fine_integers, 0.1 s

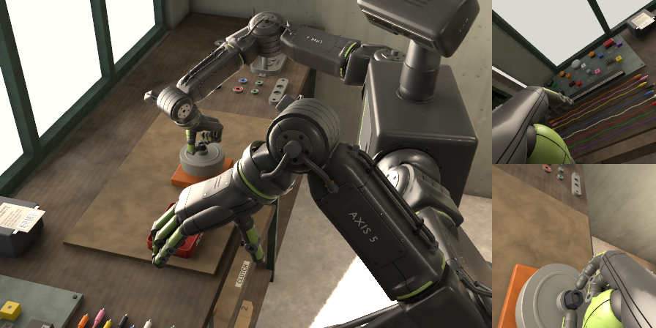R 482 -275 105, -1 -1 -100, -50 -86 1, 17, tips 17 25 107, 17 69 108, 7 44 68, -10 42 60, -21 40 54. L 327 441 457, 0 0 -100, -100 0 0, 96, tips 15 12 123, 21 -106 124, 4 -106 125, -13 -107 122, -28 -104 102. Base. Camera 227 951 976, 9 -80 -59, -99 -12 1
48216,-27532,10531,30227,-8160,-67,1654,1685,2494,10656,1699,6915,10772,675,4383,6772,-989,4156,5984,-2146,3998,5428,32686,44098,45681,22198,-22205,-3,9600,1503,1197,12309,2112,-10565,12424,396,-10618,12530,-1256,-10691,12154,-2815,-10438,10221,0,0,0

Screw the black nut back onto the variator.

48223,-27553,10551,30708,-6029,-68,1653,1657,2506,10617,1682,6965,10759,575,4383,7372,-995,4080,6319,-2193,3986,5662,32714,44089,45665,22193,-22203,6,9600,1503,1197,12309,2112,-10565,12424,396,-10618,12530,-1257,-10691,12154,-2815,-10438,10221,-8,-18,-3
